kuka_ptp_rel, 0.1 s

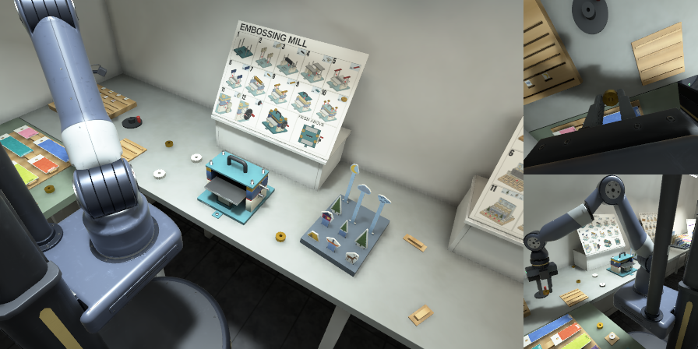R joints -62 41 76 1 63 66, 295 446 93, -1 1 -100, -8 -100 -1, 27. Torso joints 454. Base. Camera -202 -535 702, 65 38 -66, 54 -84 5

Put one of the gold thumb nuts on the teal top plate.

PTP_REL {A1 2.37, A2 -3.10, A3 3.89, A4 0.01, A5 -0.60, A6 -7.83}
GRIP(15.1)
